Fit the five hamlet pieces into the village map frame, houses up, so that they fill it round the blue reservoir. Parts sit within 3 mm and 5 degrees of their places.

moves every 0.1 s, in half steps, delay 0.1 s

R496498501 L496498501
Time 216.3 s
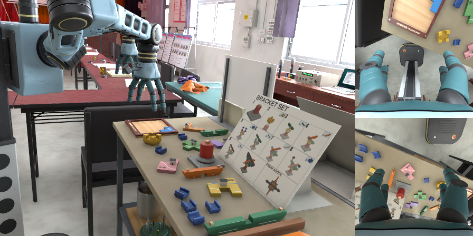C516 R477560494500600500430500571111t519434631i519566631m481566631r481434631e438491429 L447552589500600500570500429111t519566631i519434631m481434631r481566631e378511619

B501499497
B502495490
R498500499 L498500499 B504491480
B506486469
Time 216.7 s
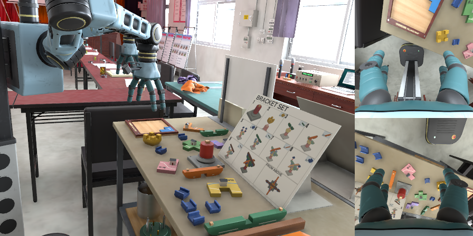C516 R478560489500600500432500574111t519434631i519566631m481566631r481434631e437491427 L452552585500600500568500426111t519566631i519434631m481434631r481566631e383511618

B508481459
B510476449
B511472441
B512469433
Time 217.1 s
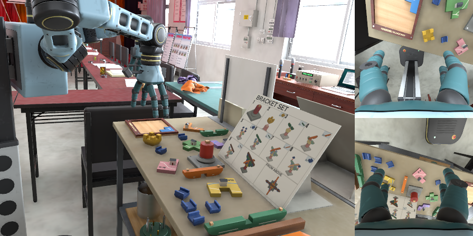C516 R483560467500600500444500583111t519434631i519566631m481566631r481434631e433491413 L471552566500600500556500417111t519566631i519434631m481434631r481566631e406511610

B513465427
B514463422
B515461418
B515460415
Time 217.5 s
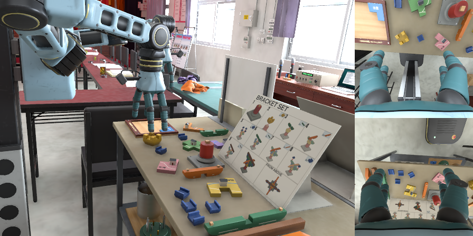C516 R484560438500600500461500592111t519434631i519566631m481566631r481434631e423491393 L491552537500600500539500408111t519566631i519434631m481434631r481566631e439511591

B516459414
L496498501 B515460415
B515461416
B514462419
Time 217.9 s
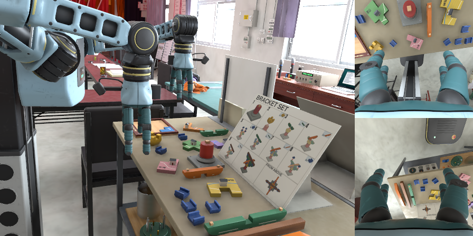C516 R476560398500600500487500599111t519434631i519566631m481566631r481434631e407491373 L510552492500600500513500401111t519566631i519434631m481434631r481566631e470511562

B514463423
B513466428
B512470435
B511474443
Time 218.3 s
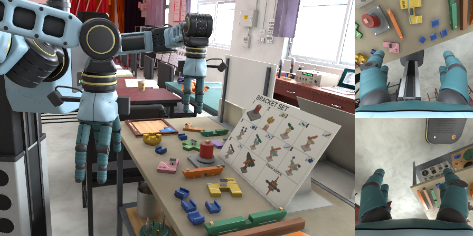C516 R463560371500600500507500600111t519434631i519566631m481566631r481434631e390491360 L515552456500600501493501400111t519566631i519434631m481434631r481566631e491511532

B509477452
B508481461
B506486471
R499498502 B504492481
